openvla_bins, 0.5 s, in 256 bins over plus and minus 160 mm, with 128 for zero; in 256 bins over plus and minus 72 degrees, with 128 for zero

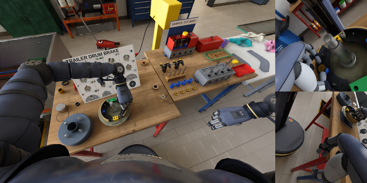R 395 170 505, 0 56 83, -99 9 -6, 36, tips 15 21 124, 24 72 126, 6 72 125, -10 40 66, -21 39 59. L -84 88 623, 2 63 78, -30 -74 60, 12, tips 18 -28 106, 18 -65 108, 7 -45 66, -10 -42 58, -22 -41 53. Base. Head 4 56. Camera 1500, 0 -56 -83

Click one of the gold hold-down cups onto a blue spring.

128 128 128 128 128 128 96 128 128 128 128 128 128 128 128 128 128 128 128 128 128 128 127 123 121 136 127 129 3 128 120 128 128 132 128 128 129 135 128 129 135 128 129 134 128 128 128 128 128
